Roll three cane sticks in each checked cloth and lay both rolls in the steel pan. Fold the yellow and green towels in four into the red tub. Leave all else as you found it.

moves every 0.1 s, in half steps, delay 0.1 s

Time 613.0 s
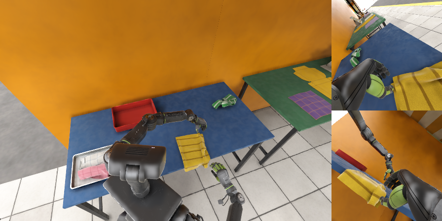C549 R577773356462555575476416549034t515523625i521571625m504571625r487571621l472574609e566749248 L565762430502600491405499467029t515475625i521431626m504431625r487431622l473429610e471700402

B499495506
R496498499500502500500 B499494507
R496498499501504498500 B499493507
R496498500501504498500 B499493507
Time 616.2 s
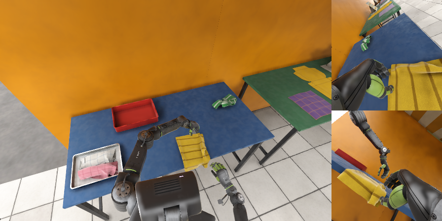C549 R576773356463555575477416549034t515523625i521571625m504571625r487571621l472574609e593754237 L550762424504600492419499441029t515475625i521431626m504431625r487431622l473429610e469700369

R492498499500508500500 L499496497 B497483518
R491496501500506500500e495502496 B497483518
R493498502500506500500e495502496 B496483518
R494498500500508500500e490504494 B496483518
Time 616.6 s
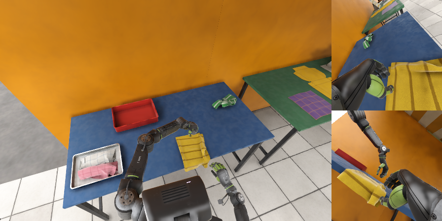C549 R576773356462555575476416549034t515523625i521571625m504571625r487571621l472574609e601755236 L547762422505600493423499437029t515475625i521431626m504431625r487431622l473429610e470700361

R493498497500508500500e487506495 B497483518
R492498499501506498500e487506495 B497483518
R493498502501506498500e486506497 B497483518
R494498500502508501500e487504495 B496483518
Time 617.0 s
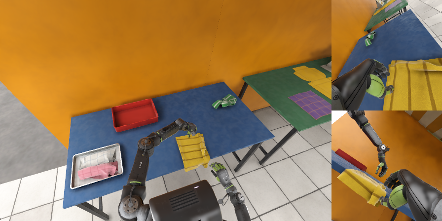C549 R576773356463555575476416549034t515523625i521571625m504571625r487571621l472574609e604756236 L545762420505600493426499433029t515475625i521431626m504431625r487431622l473429610e470700357

R492498499500508500500e487504495 B496482518
R492498499500508500500e485506494 B496482518
R494498500500508500500 B497483518
R494498500500506500500 B497483518
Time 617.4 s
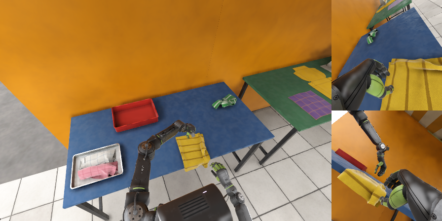C549 R577773356463555575476416549034t515523625i521571625m504571625r487571621l472574609e610758236 L543762417505600493430499428029t515475625i521431626m504431625r487431622l473429610e472700349

R492498499500506500500 B497483518
R492498499500508500500 B496483518
R493498497500508500500 B496483518
R494498498500506500500 B497483517
